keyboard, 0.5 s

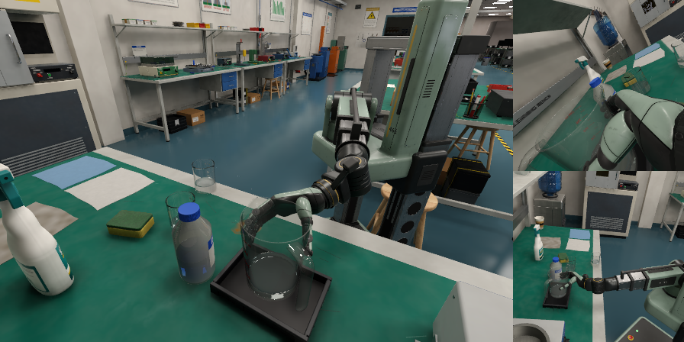R 37 327 344, -37 37 -85, -92 0 39, 96, tips 15 -14 122, 19 107 122, 3 103 126, -12 101 123. Camera 1242, 0 47 88, 100 -1 0

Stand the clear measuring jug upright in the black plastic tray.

> f12 x7
